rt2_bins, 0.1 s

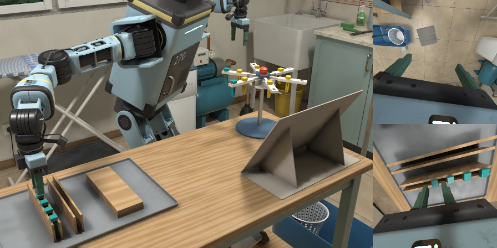R 32 -824 100, 0 -1 -100, 86 -51 1, 31. L 162 539 238, 0 0 -100, -77 64 0, 110. Base. Camera 856 -1549 770, -39 82 -42, 90 43 0

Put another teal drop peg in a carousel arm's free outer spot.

0 128 128 125 128 128 129 182 128 128 128 128 128 128 0 128 128 128
